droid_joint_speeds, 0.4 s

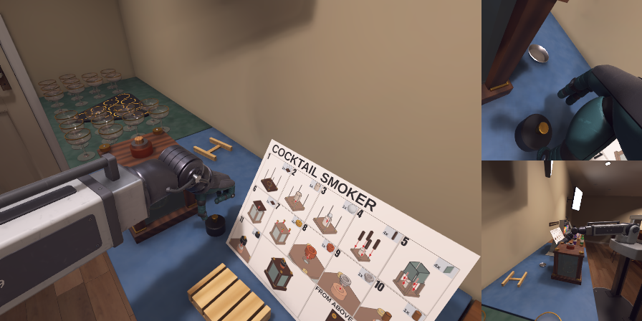R joints 1 84 35 9 -47 -15, 669 27 951, 1 0 -100, 98 17 1, 72, tips 15 5 122, 24 91 122, 6 91 123, -9 31 79, -18 33 70. Torso joints 706. Base. Camera 293 -368 1457, 65 52 -56, 61 -79 -2

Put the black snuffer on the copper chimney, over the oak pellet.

[0.00, -0.02, 0.003, 0.00, 0.02, 0.00, 0.23, 0.000, 0.000, 0.000, 0.000, 0.000, 0.000, 0.000, 0.000, 0.000, 0.000, 0.000, 0.000, 0.000, 0.000, 0.000, 0.000, 0.000, 0.000, 0.000]
